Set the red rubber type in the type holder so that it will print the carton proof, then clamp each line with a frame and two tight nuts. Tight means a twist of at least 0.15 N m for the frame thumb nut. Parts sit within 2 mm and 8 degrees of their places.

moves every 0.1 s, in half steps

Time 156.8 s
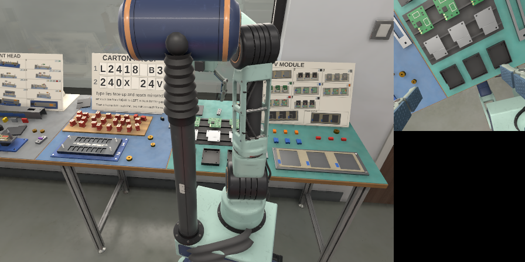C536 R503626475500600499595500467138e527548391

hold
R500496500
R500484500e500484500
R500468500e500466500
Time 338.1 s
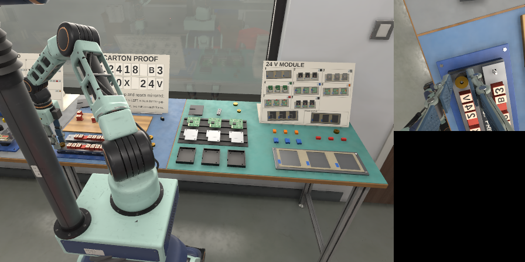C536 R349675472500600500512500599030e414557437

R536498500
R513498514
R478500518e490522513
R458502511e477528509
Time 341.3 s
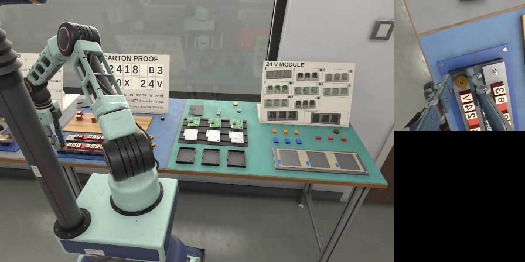C536 R349675472500600500512500599030e414557437

R536498502
R513498514
R478502518
R459502509
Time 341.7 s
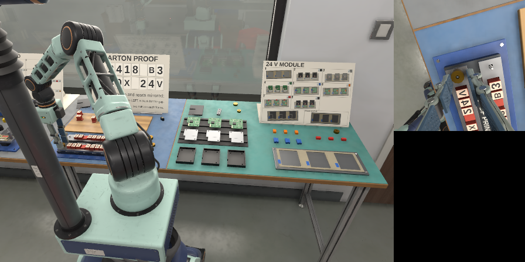C536 R350675473500600499512501599029e416557438

R466502500
R489502487
R520500482
R540498489
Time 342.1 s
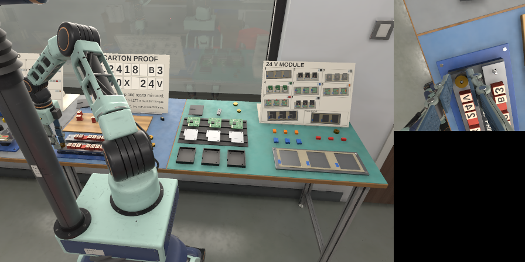C536 R350675472500600500512500599029e414557437

R525498497
R498500504
R487500507
hold
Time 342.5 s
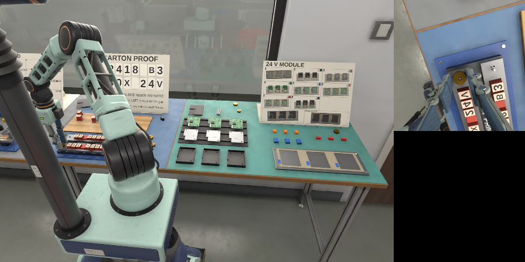C536 R350675472500600500512500599029e416557437

hold
R500500500
R502500500
R511500505
R517500510
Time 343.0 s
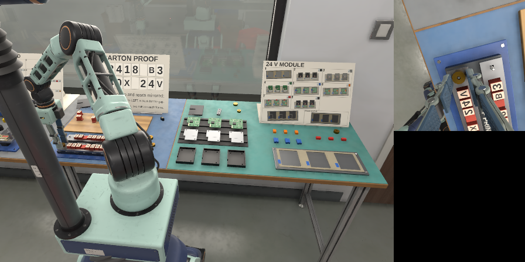C536 R351675473500600500512500599029e416557437

R493500509
R467500510
R464500500
R485500488
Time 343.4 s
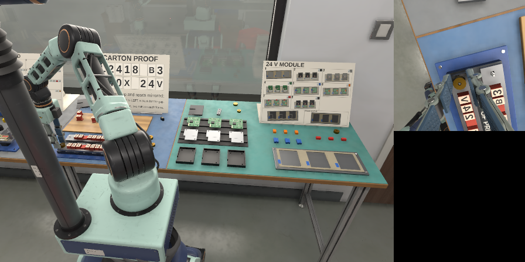C536 R347675473500600499512501599029e413559438

R520498482502500500500
R541498491
R536500502e526488505
R512500516e513506512
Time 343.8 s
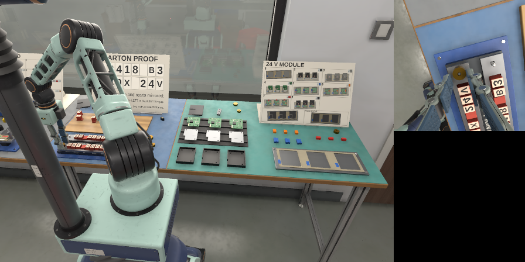C536 R353675472500600500512500599028e417555437

R478500518
R456500511
R466500500
R487500488
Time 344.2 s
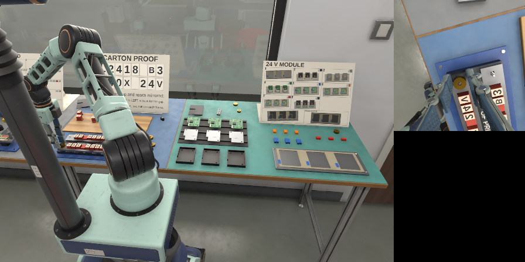C536 R347675473501600499512501599029e414559438

R520500484
R539498491
R536498502
R513498514
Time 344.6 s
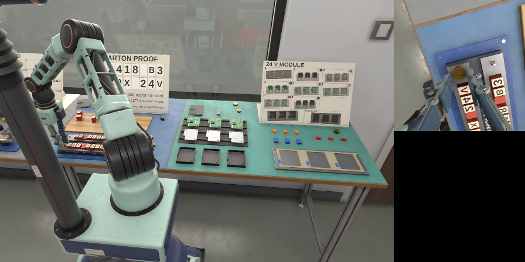C536 R353675472500600500512500599029e417555437

R478500518
R458502511
R464502500
R487502486
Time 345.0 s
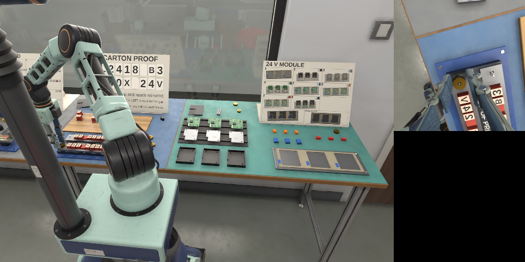C536 R347675473500600500512500599028e414559438

R520500482
R541498491
R536498502
R512500516
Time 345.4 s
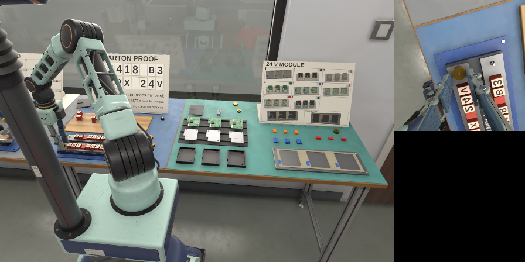C536 R353675472500600500512500599029e417555437

R478500518
R458502511
R466500500
R489500489
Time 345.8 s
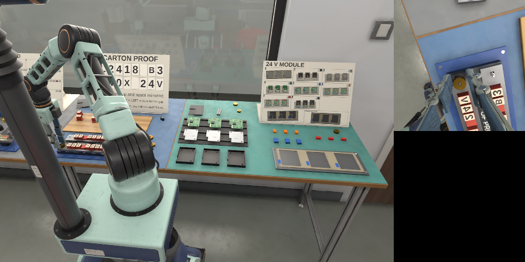C536 R347675473500600500512500599029e414559438

R520500482
R538500488502494500500
R523500497500458500500
R494500503498420498500
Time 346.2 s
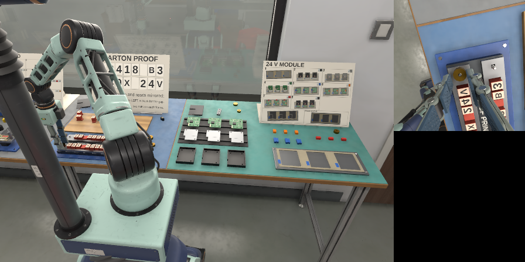C536 R352675472500600501499499600029e417556437

R482502502498402498500
R488504499500404498500
R498502500500440500500
R498500500500480500500
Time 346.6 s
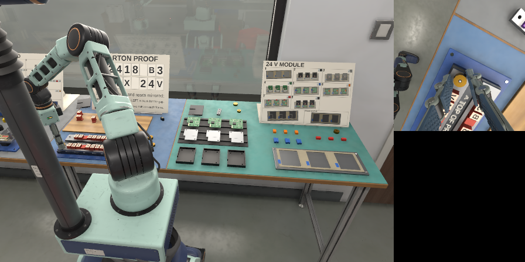C536 R349675472500600500443500582028e419560441

R500500500
R500500498500500500500
R500500500500504500486
R500500502500520502500
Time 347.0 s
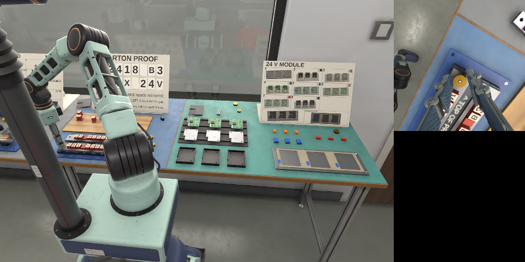C536 R349675472500600500440500580028e419560441

R500500502500538502500
R500500502500546500500
R500500502500548500500e493498495
R500500504500548500500
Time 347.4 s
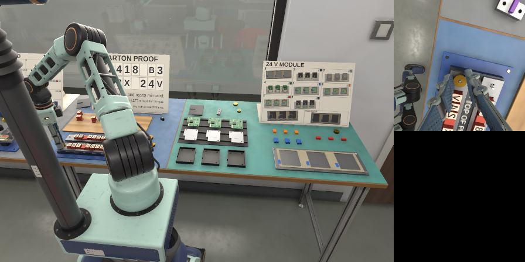C536 R349675472500600500469500595024e417559440

R500500504500548500500
R500500504500546500500
R500500504500546500500
R500500504500546500500
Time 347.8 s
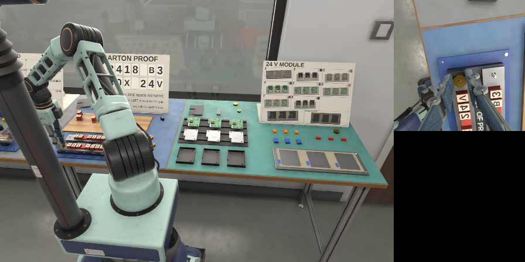C536 R349675472500600500504500600023e415558438

R500500504500548500500
R500500504500548502500
R500500504500546502500
R502500504500546500500
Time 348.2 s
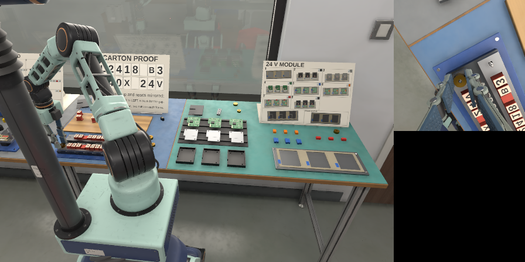C536 R349675473500600500535500594023e413557436

R502500504500546500500
R502500504500548500500
R502500504500546500500
R502500502500534500500
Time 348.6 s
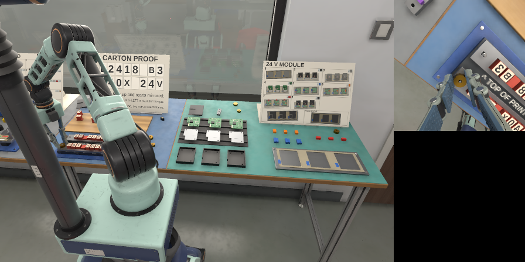C536 R349675473500600500568500573023e411557434

R502500502502522500500
R500500500500494500500
hold
hold
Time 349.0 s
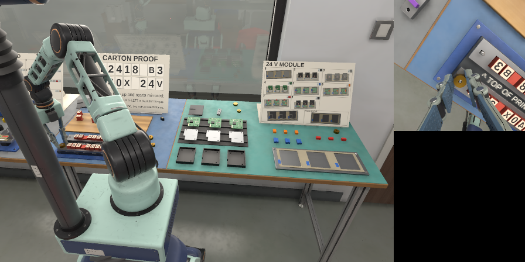C536 R349675473500600500570500571023e411557434

hold
hold
R500500500500500500510
R500500500500500500505
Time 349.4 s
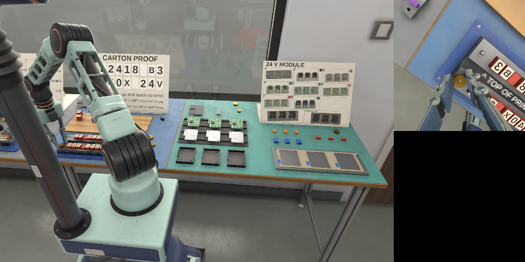C536 R349675473500600500570500571025e411557434

hold
hold
R500500498500486500500
R500500498500448500500
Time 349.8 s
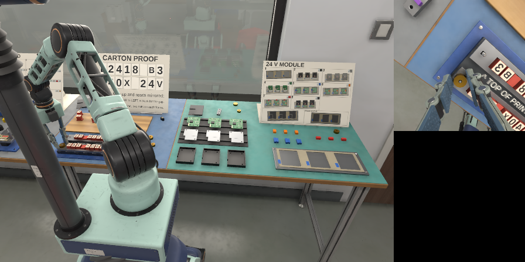C536 R349675473500600500567500574028e411557434

R498500498500412500500
R498500496500398500500
R498500496502410500486
R500500498502450500500
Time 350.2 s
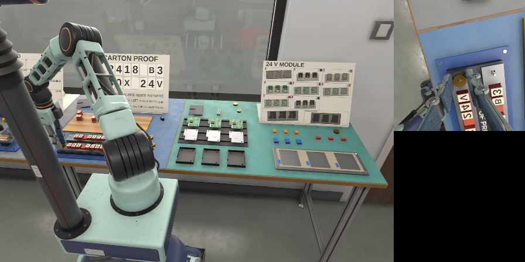C536 R349675472500600500501500600024e415558438

R500500500500484500500
hold
R500500502500506500500
R500500502500520500500
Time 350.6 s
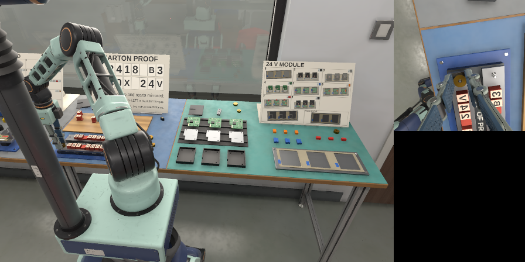C536 R349675472500600500501500600023e415558438

R500500504500534500500
R500500504500542500500
R500500504500538500500
R500500502502522500500
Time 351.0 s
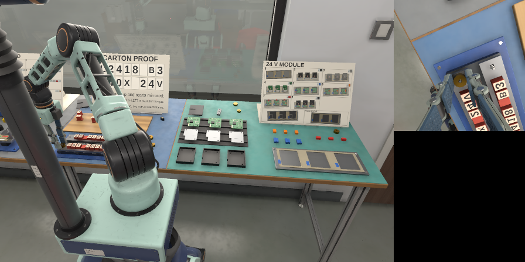C536 R349675473500600499527500596024e414558437

R500500502
hold
R500500502500502500500
R500500502500506500500
